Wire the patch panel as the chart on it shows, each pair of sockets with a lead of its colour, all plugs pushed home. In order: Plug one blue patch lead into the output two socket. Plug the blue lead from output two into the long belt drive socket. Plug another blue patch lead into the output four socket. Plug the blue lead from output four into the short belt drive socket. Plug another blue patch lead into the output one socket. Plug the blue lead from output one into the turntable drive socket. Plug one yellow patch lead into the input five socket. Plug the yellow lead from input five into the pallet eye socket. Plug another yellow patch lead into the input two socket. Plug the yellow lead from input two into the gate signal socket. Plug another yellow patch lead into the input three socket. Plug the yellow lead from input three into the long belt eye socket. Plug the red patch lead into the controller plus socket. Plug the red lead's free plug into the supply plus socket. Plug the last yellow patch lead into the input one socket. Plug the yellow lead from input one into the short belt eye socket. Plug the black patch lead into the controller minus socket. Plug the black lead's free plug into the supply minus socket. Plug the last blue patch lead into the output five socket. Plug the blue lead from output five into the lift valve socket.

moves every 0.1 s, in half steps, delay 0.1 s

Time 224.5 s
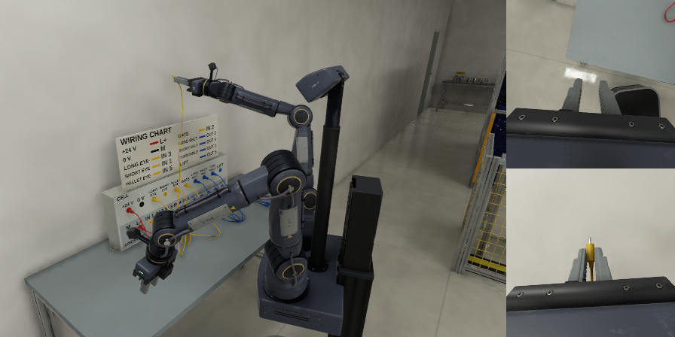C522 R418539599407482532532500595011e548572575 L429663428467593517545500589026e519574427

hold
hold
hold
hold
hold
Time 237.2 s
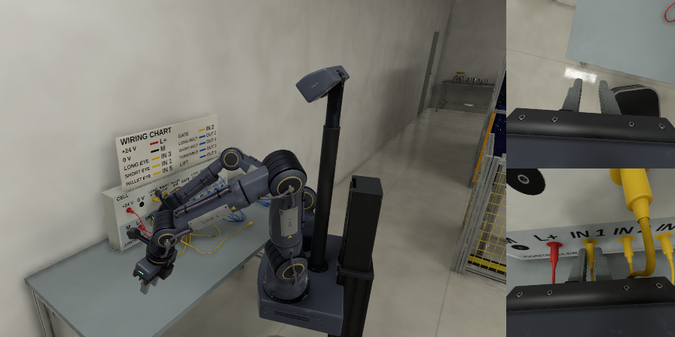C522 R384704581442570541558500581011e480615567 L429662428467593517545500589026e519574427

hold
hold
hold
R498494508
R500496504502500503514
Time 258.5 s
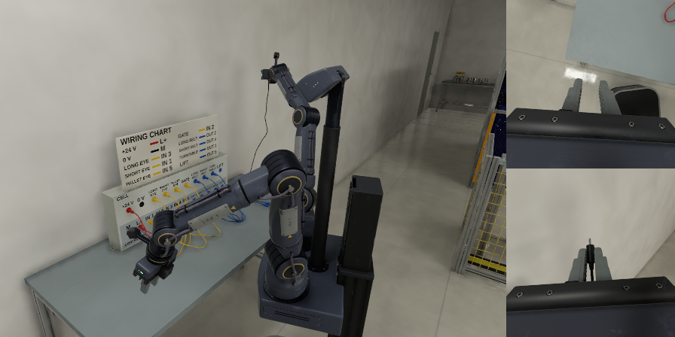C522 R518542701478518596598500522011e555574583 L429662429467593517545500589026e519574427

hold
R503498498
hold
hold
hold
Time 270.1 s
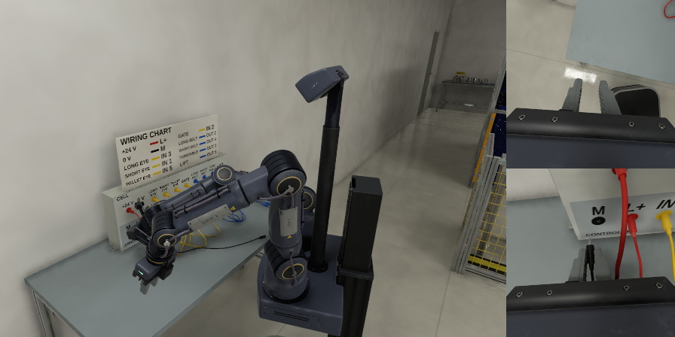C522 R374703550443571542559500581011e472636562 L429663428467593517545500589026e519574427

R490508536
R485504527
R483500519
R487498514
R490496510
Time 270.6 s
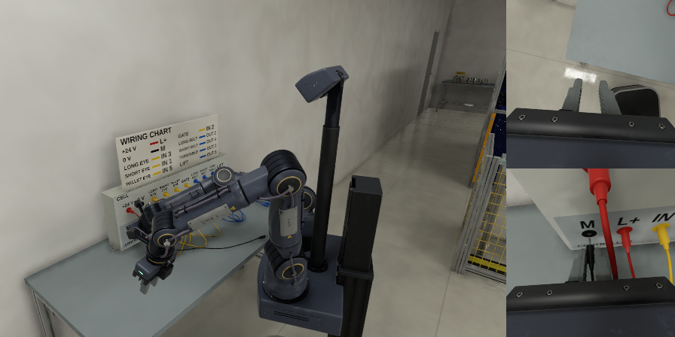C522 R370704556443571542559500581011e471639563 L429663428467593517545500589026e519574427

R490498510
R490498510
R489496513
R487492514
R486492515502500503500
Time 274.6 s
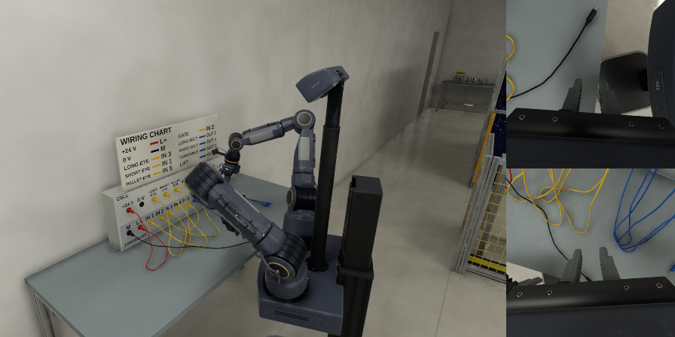C522 R472662603475597503518501598026e560579592 L494698553530588536578499437026e461602469

R554498598505484516500 L559528611527546475500
R546500584504486514500 L560530604524542474500
R533500562503490512500 L554532586519534477500
R523500540502492508500 L544534565513524483500
R515498522500496504500 L532530539508514491500
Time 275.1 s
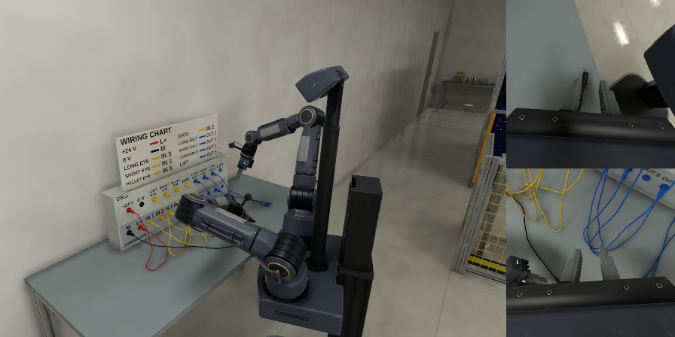C522 R482662623464593502507500600026e562574581 L508707578559573535552499415026e451636487

R508498509499498503500 L521524520504506495500
R504498502 L509514508
L506510503
hold
hold
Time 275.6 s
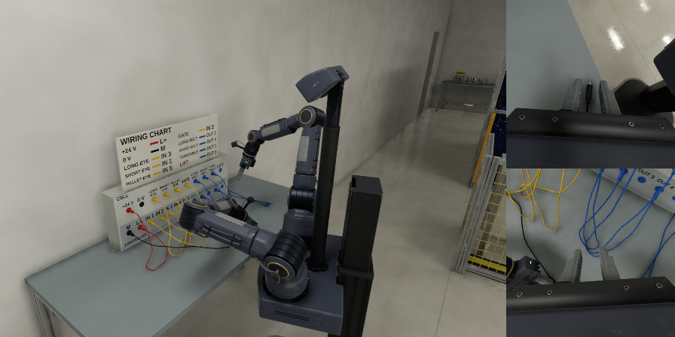C522 R483662625462593502506501600026e562574581 L511711581562571535550500413026e452641491

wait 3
R502498496
L500500496
R502498496
hold
hold
L502510499500504500500
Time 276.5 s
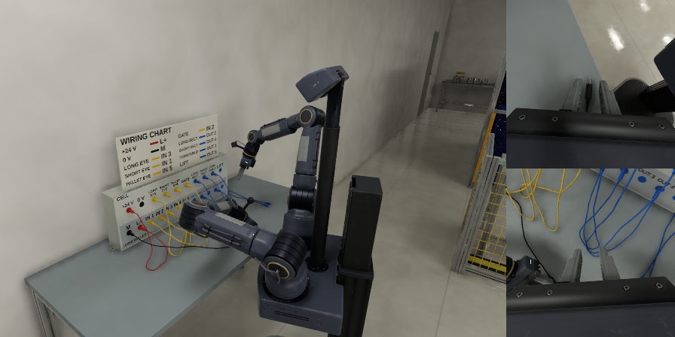C522 R483662625463593502506501600026e562574581 L511711581561571535550500413026e452641491

L502524499501506502500
L502538499501506502500
L501542497500504500500
L501536497
L502524499
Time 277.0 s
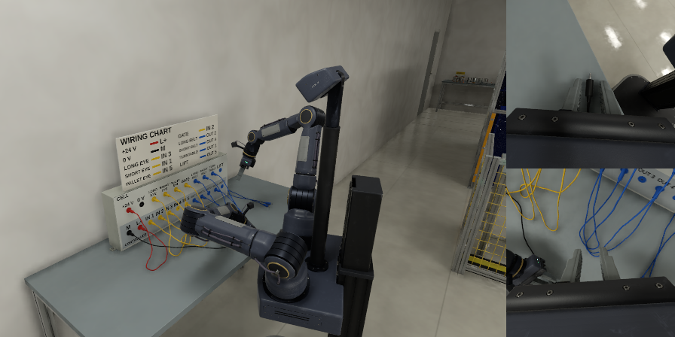C522 R483662625463593502506501600026e562574581 L511720581563571532546499411026e452648493

L502510499
hold
hold
L501498497501502502474
hold
L501500497500500500500
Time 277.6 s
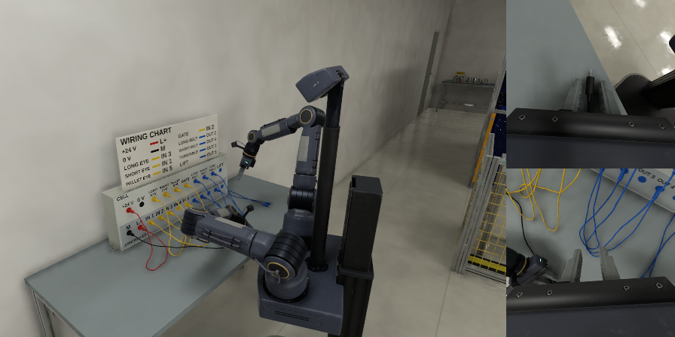C522 R483662625463593502506501600026e562574581 L511721581563571532546500411025e452649493

hold
hold
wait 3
L501482497
L499462498501498502500
L492436493500492504500
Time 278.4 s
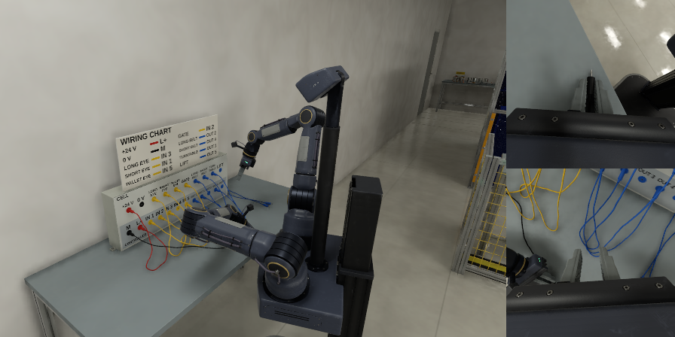C522 R483663625463593502506501600026e562574581 L511718581562571533546500411011e452646493

L480418489495484507500e499424475
L459408480489472513500e509388463
L442412471486460520500e523364457
L431412464481452523500
L430414462478450522500
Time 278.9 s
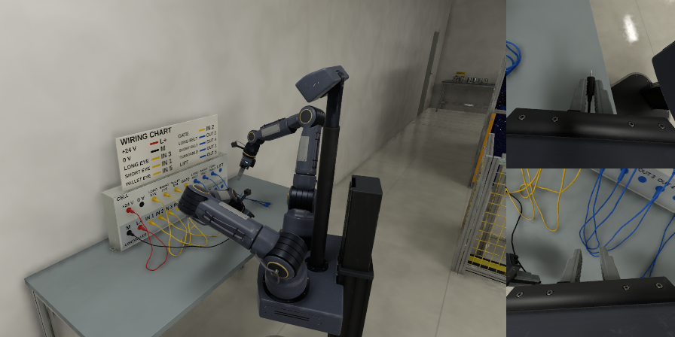C522 R483662625463593502506501600026e562574581 L499697575542582540569500428011e456617483

R502498496 L424410461475448521500
L423414459475448517500
L419420459476444511500
L412428463480442509500
L407444466484442505500
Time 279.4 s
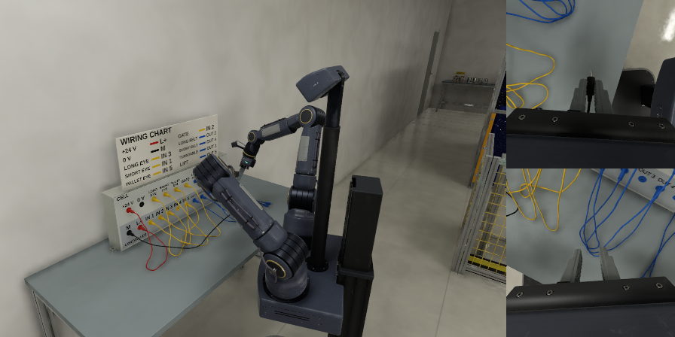C522 R483662624463593502506501600026e562574581 L481677566514592535593500464011e470594474

L398456471492440502500
L387472475498438501500
L385488481505440501500
L383506489514442504500
L380516493520444507500
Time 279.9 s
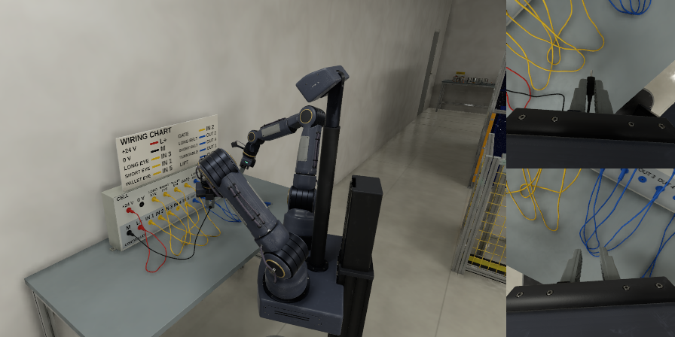C522 R483662624462593502506501600026e562574581 L450670561492593536598500522011e476588469

L375528496527444510500
L373536497529446514500
L373542497528446516500
L377538499525450520500
L375532507522452522500
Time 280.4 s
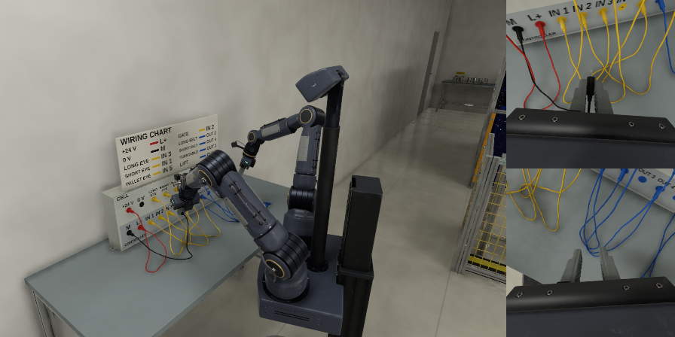C522 R483662624463593502506501600026e562574581 L417679560462581545576500565011e474591476

L377524515519458521500
L394510524513470515500
L417498527508482509500
L444492523503492505500
L466492517
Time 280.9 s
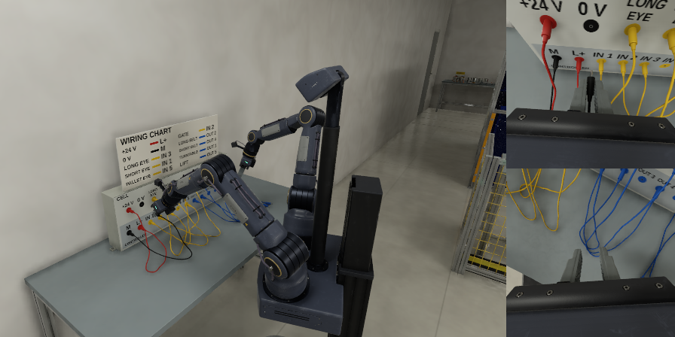C522 R483662625462593502506501600026e562574581 L393682565444571541559499581011e473599490

L481494511501500502500
L491496508
hold
hold
hold
hold
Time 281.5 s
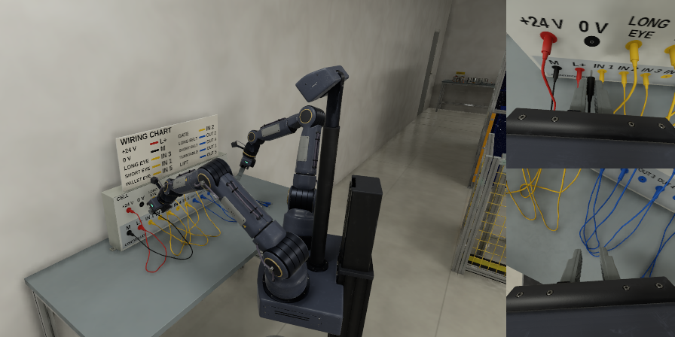C522 R483662625463593502506501600026e562574581 L389681568443571542559500581011e470603492

L492488502
L482478508499498503500
L476476514
L478482517
L476488514
L479494512
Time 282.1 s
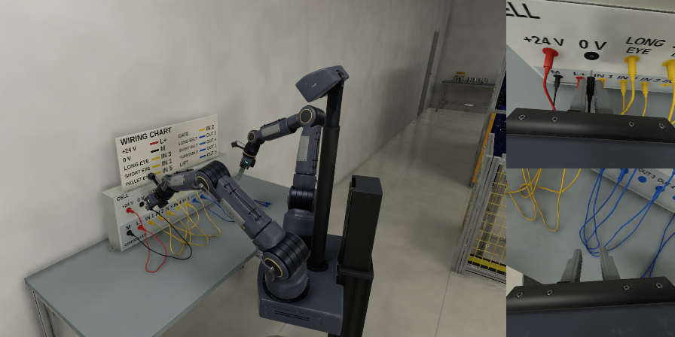C522 R483662625462593502506501600026e562574581 L384677571442570541558501582011e467608493

L484496509
L488496507
L490496506
L490498506
L491496508
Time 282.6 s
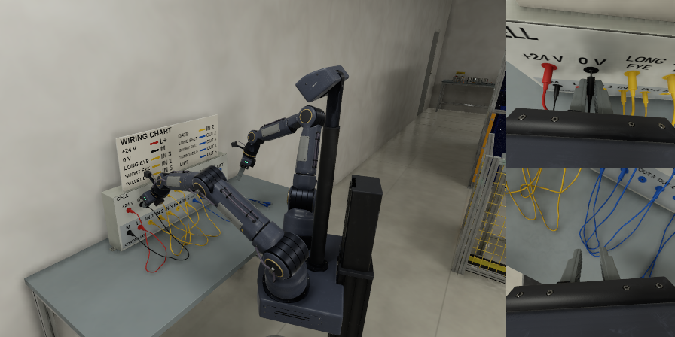C522 R483662624462593502506501600026e562574581 L380676574442571541558501582011e465612495

L487496510503500501500
L485496511505500504500
L485496511
L482496513503502505500
L480496514505502504500
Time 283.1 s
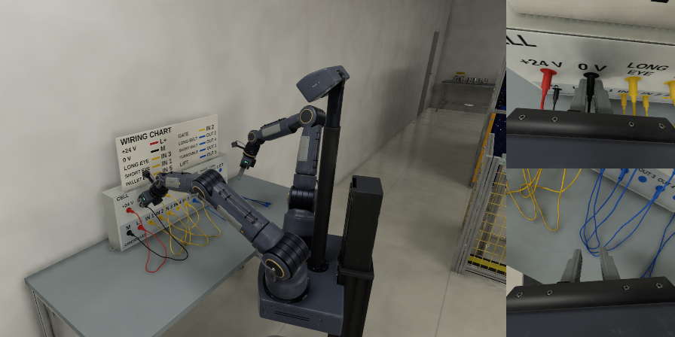C522 R483662624462593502506501600026e562574581 L378676575442570541558500582011e464615496

hold
L484496512506500506500
R498500501
hold
L485496511
L492496507
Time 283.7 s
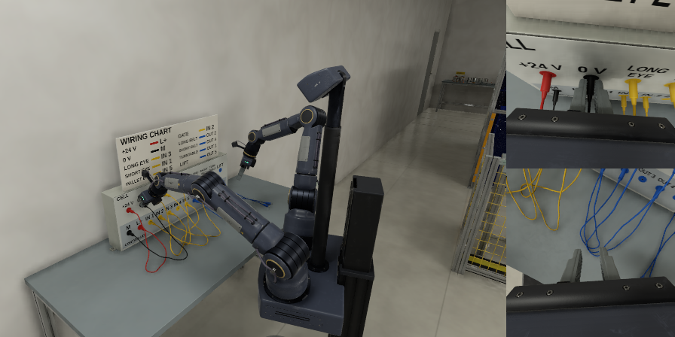C522 R483662624462593502506500600026e562574582 L378676576442570541558500582011e463617496

L497496502504500507515
L499496503
hold
hold
L501498497
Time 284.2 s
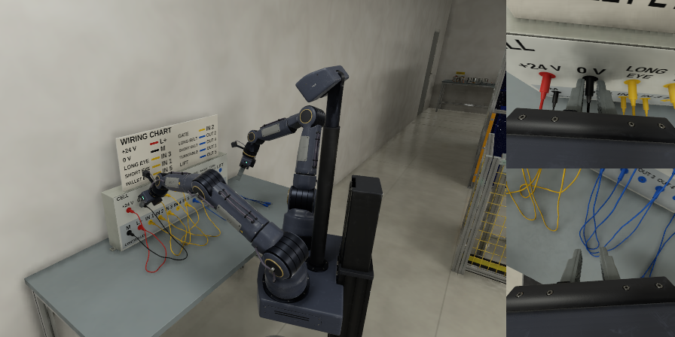C522 R483662625463593502506501600026e562574581 L377676576440569542558501582026e464615497

hold
L504496495
R505502501501508497500 L512486489e499486487
R509506508500518496500 L522472483e508466477
R513512515499530494500 L540458470e522440471
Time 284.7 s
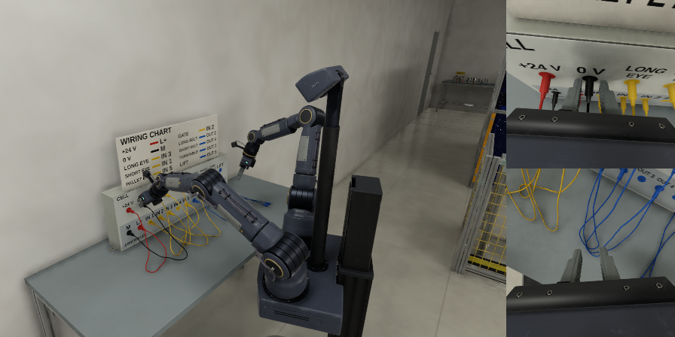C522 R483663625464593503510500599026e562574582 L379675575440568542558501582026e465611494

R519516521499540491500 L557454455499500498500e536424463
R522520526498552489500 L568458431495500491500e540418445
R524524530497558490500 L570470409489498485500
R525526532495562491500 L566484390485498478500
R525526532494564490500 L565494377481498472500
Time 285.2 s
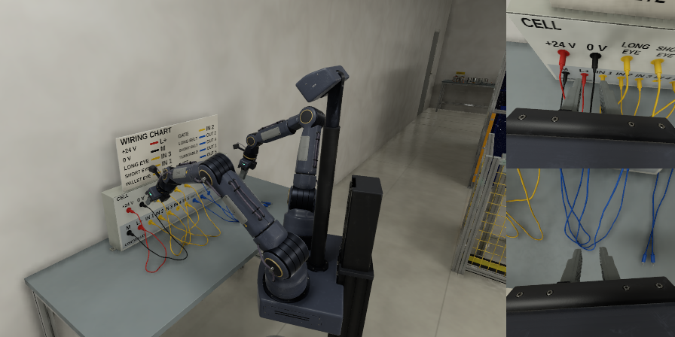C522 R488669632475596514549501587026e563577589 L394666559444573539557501582026e475591479

R524524530495562491500 L561500370479498468500
R524526530494562494500 L561502370479496468500
R527526531494564497500 L561502370478496469500
R526526529494564497500 L561500373480498470500
R524526530496562498500e492522535 L557498370481498472500
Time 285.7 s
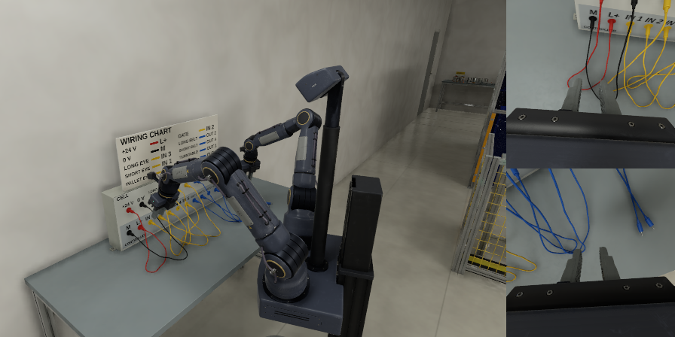C522 R494676641490598517588501547026e560582597 L409666527464591523555501584026e481583458

R524526530497562499500 L555498367483496475500
R526526529497564499500 L549496365487496477500
R524526530500564500500 L545496366490496483500
R523524528502564499500 L538496365493496488500
R524526530503564498500 L533496365496496493500
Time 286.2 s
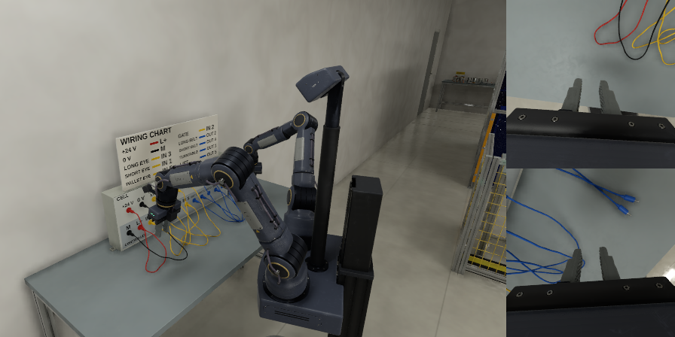C522 R500683649501598518600500492026e557586604 L421665494481597511552500585026e492578441

R524526530506564499500 L529494366498496497500
R524524530508562498500e484520525 L525494368500496500500
R525524532509562495500e483524526 L522494365503496505500
R527524531510562494500e478526526 L518494367505496509500
R526524529513560490500 L514494372506496510500
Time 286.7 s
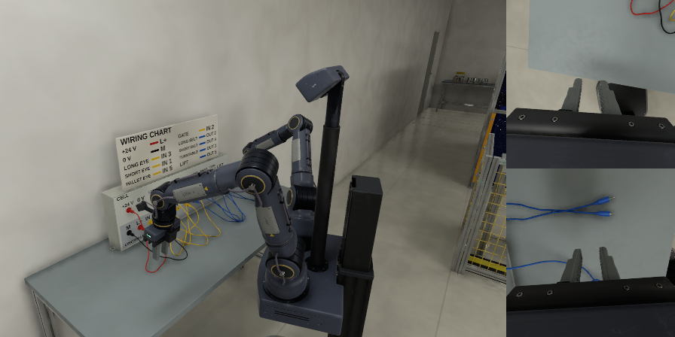C522 R506690657515597518580499440026e552592610 L428664460480597512549500587026e509575429

R526524529513560486500 L510492377507496512500
R525522527513558483500 L505494396505496513500
R527522526513558479500 L504494415505496513500
R528522525513558474500 L503496438503498510500
R527522523510558473500 L502496460504498507500
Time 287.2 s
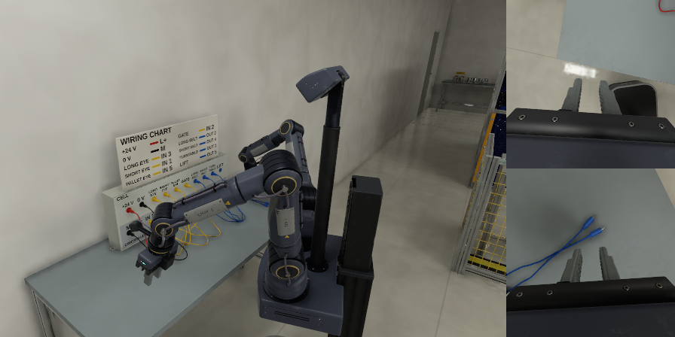C522 R512696664535592516544499410026e544598616 L429663435470594516547500588026e518574427

R527520523507558473500e454566536 L500498477
R526520522504556475500e458572536 L503498485
R526520517501554474500e456582537 L502498492499500503500
R523520517499552475500
R525526511497546479500 L502500499500500500500
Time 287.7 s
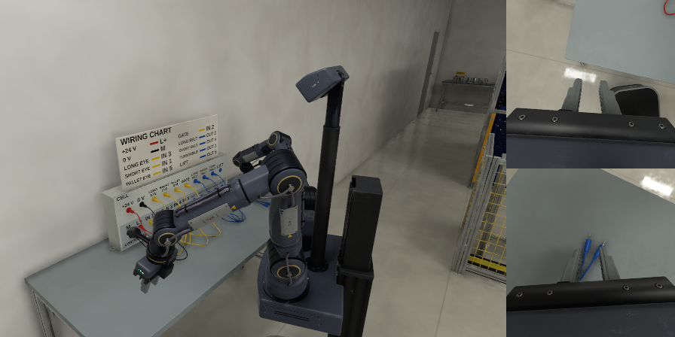C522 R519702670561579493489499401026e530620626 L429662429466593517546501589026e519574427

R527532507496538481500
R525532499497522488500
R519528496499512494500
R513518495 L502500496
R510510497
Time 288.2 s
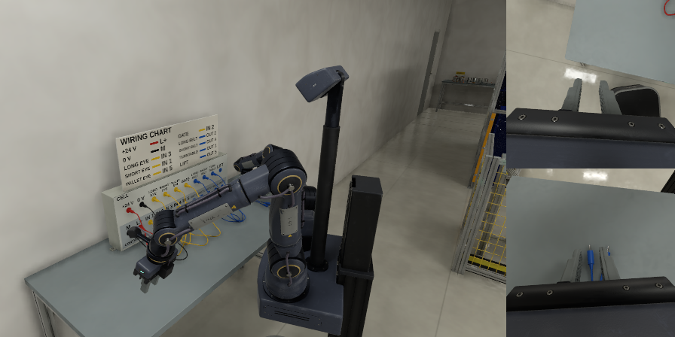C522 R524709671566571476466500406026e527632630 L429662429467593517546500589026e519574427

hold
R502500499
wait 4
R502498499
hold
hold
R503512501
R505524501500498500500
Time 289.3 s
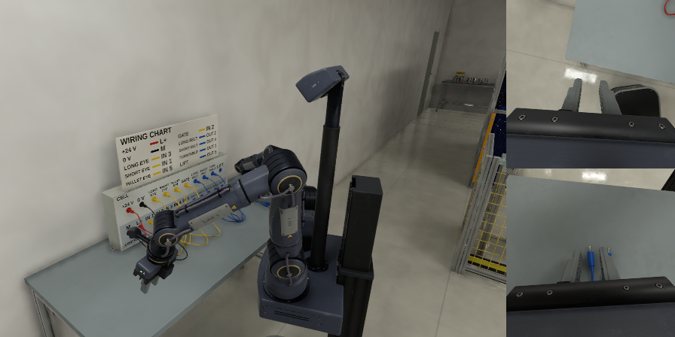C522 R525711671566571475465500406026e527633630 L429662429467593517546500589026e519574427

R508536502500496500500
R507540500
R504538500500498500500
R502524499
R502510499
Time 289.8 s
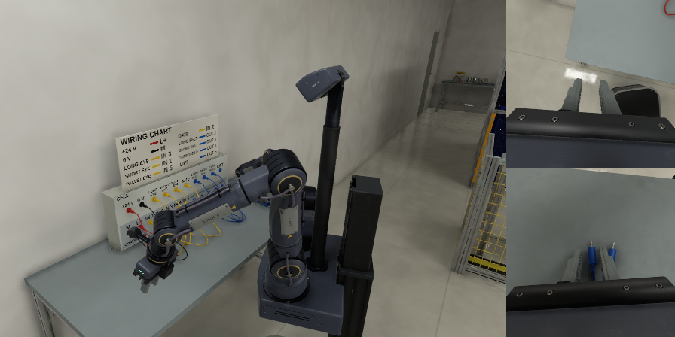C522 R526720672567570477467500406026e526639631 L429662429467593517546500589026e519574427

R502502499
hold
R502498499500500500474
hold
hold
hold
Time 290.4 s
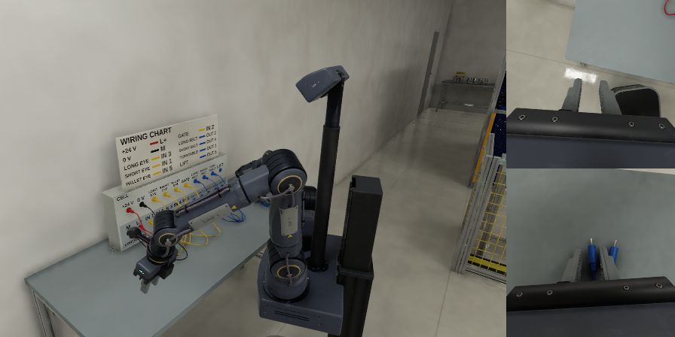C522 R526721672567570477467500406015e526640631 L429662429467593517546500589026e519574427

hold
hold
hold
hold
R501480497
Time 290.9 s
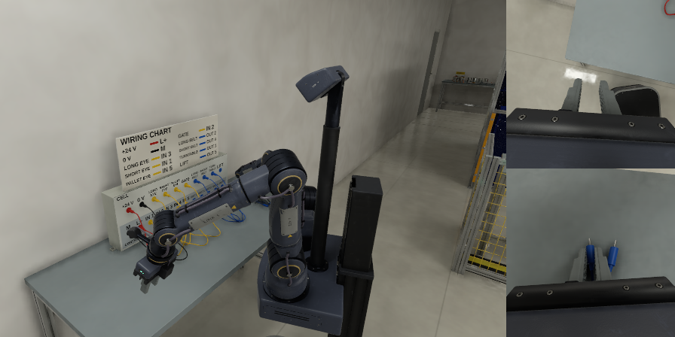C522 R526721672567570477467500405011e526640631 L429662429467593517546500589026e519574427

R501460497501498502500
R501442497502492503500e518446494
R502438496501484506500
R504446495502474508500
R503458494503464512500
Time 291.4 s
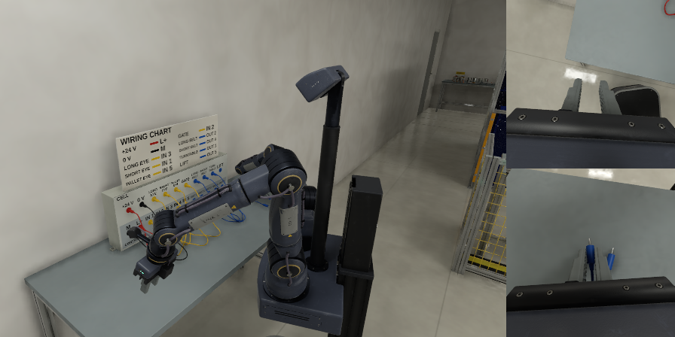C522 R526710672566573483475500403011e530626629 L429662429467593517546500589026e519573427

R502462492500452516500
R501462490499446519500
R500462488499442522500
R497462488497442523500e558422460
R497462488495442519500
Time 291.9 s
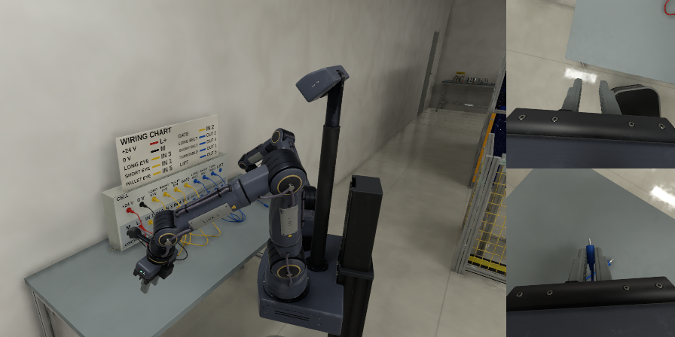C522 R526701670555583511520500402011e542603620 L429662429467593517546500589026e519573427

R497462488492442518500
R496462486489444518500
R497462483489442518500
R499462482487442517500
R498462480486442515500
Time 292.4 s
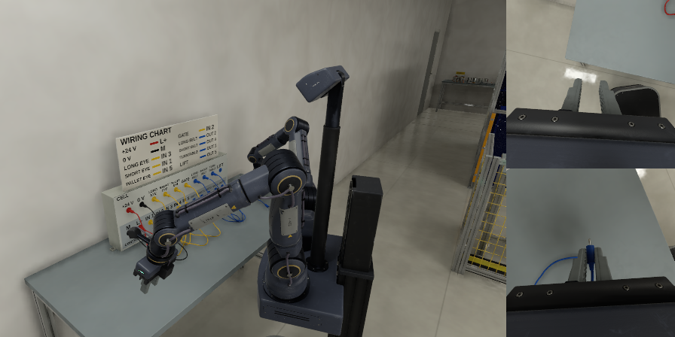C522 R525691666531591527567500425011e554589607 L429662429467593517546500589026e519574427

R496462481484442512500
R495464480484440509500
R495466480485440506500
R495468480487440505500
R493470481488440503500
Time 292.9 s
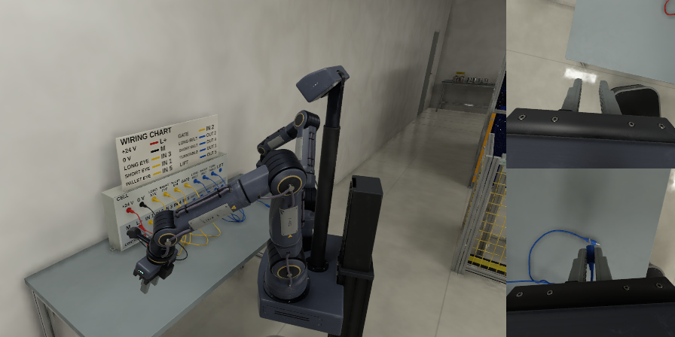C522 R524683662510596525593500464011e560582598 L429662428467593517546500589026e519574427

R491474480489438502500e516490479
R487478482493438500500
R486484483496438500500
R479490484503438501500
R474500487509440504500
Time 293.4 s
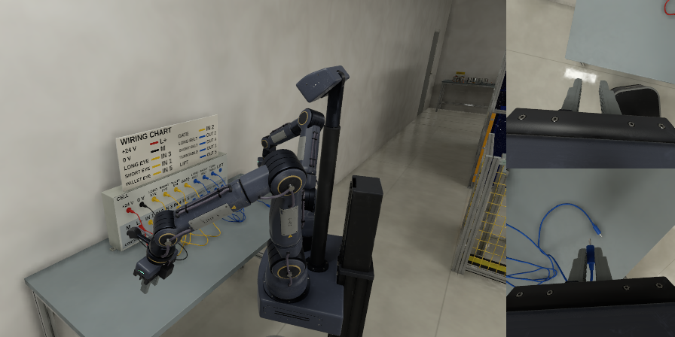C522 R520677657496598519597500523011e563579592 L429662428467593517546500589026e519574427

R463512491519442510500
R454524496526446517500
R445538501534454522500
R440546504537460527500
R435550507535466533500
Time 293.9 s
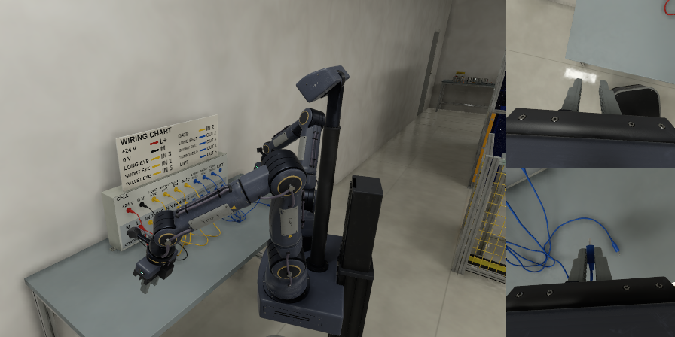C522 R509683656472590533576500565011e564580593 L429662428467593517546500589026e519574427

R431546512531470533500
R421544523523474528500
R409544539517480522500
R402540554510488513500
R402534563
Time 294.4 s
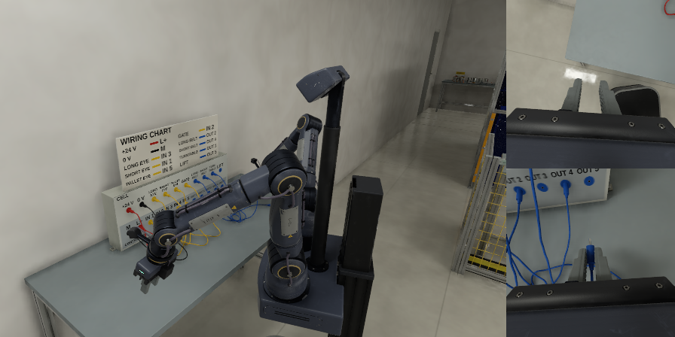C522 R488695663444572541559500581011e560593612 L429662428467593517546500589026e519574427

R416526558501500502500
R431520549
R452514537
R468508525
R482504513
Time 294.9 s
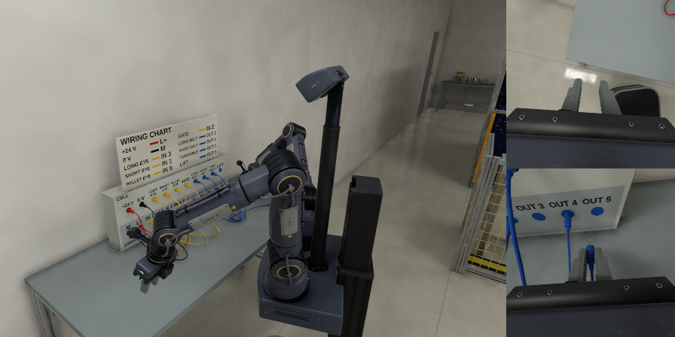C522 R471701675442571541558500581011e548602620 L429662429467593517546500589026e519574427

R491500508
hold
hold
hold
R498504513
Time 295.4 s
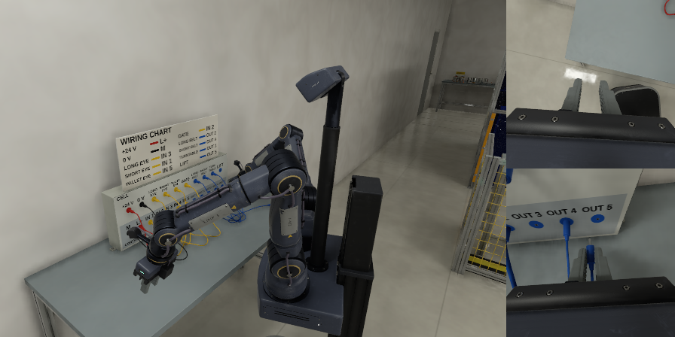C522 R468701677443571541559500581011e546604621 L429662428467593517546500589026e519574427

R496510525
R491512533
R487508533500500500500
R483504526
R482500517
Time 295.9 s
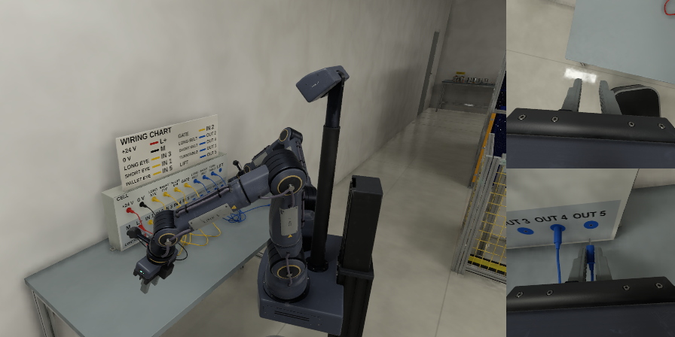C522 R465704684443571541558500581011e546611625 L429662429467593517546500589026e519574427

R484496512
R489498509
R491498508
R491496508
R488496507
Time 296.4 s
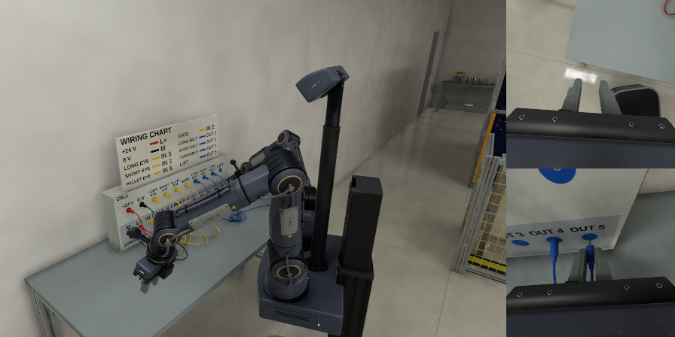C522 R461704687443571541558500581011e544613626 L429662429467593517546500589026e519574427

R487496510501500502500
R485496511504500502500
R485496513505500504500
R483496514
R481496515503500505500
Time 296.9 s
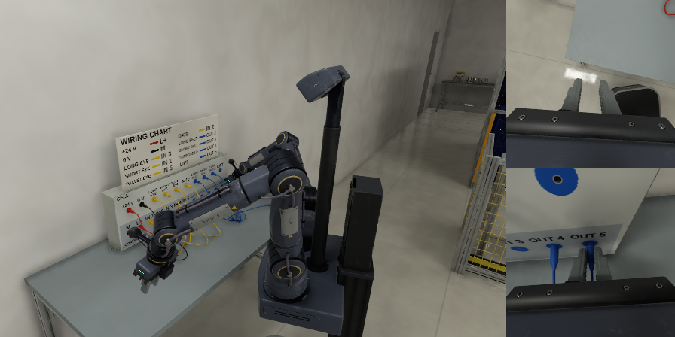C522 R459704688442571541558500582011e542616627 L430662428466593517546500589026e519574427

hold
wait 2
R485496511
R482494513
hold
hold
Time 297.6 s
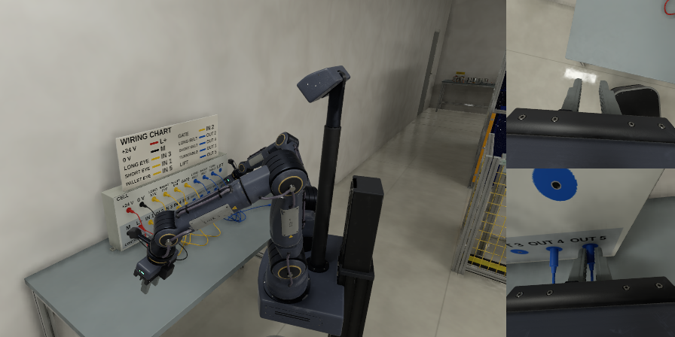C522 R458704689443571540558500582011e542616627 L430662428466593517546500589026e519574427

hold
R491496508
R497496502506502506514
R498496501
R498496501502500503500
hold
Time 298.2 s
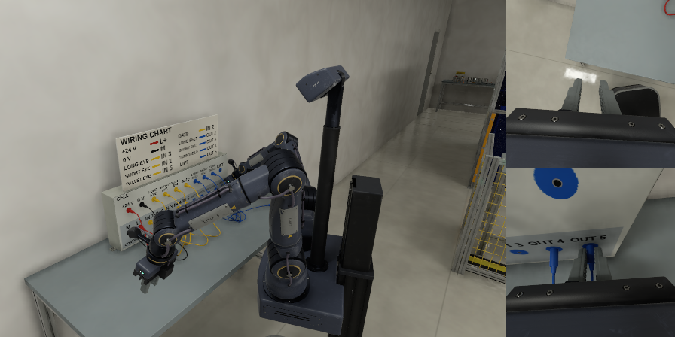C522 R458704689442570542558500581018e542615627 L429662429467593517546500589026e519574427

hold
R501498497
R502496496
R511484491
R522472483
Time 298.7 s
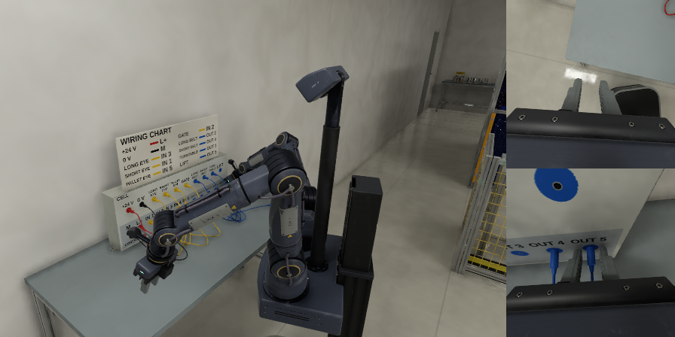C522 R459703689441569542558500581025e543615627 L429662429467593517546500589026e519574427

R542462469
R559462459500502500500
R564470459498508497500
R560484463492516491500
R550496471488526486500
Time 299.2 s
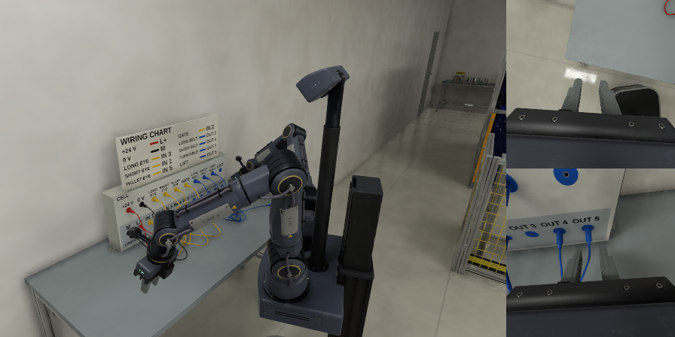C522 R472696680445571544563500578025e548600618 L430662428467593517546500589026e519574427

R549504481483538482500
R549508485479546480500
R549508485475550480500
R551508484473554481500e442486464
R552510482472556484500e457496477
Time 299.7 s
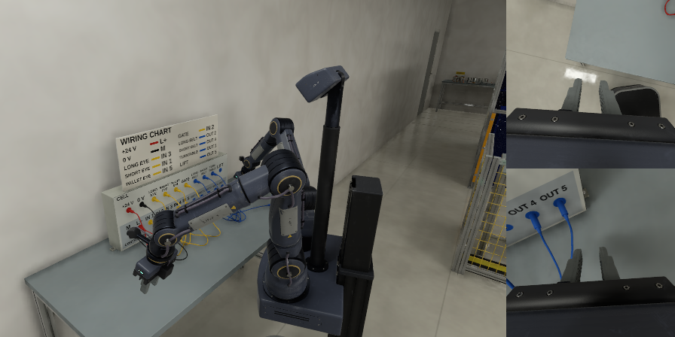C522 R484698675476587544588501548025e531591605 L429662428467593517546500589026e519574427

R552512482475558489500e463502484
R551512480478558494500e467504487
R551512480485560497500e469502486
R551510480492562498500
R552510482501562497500
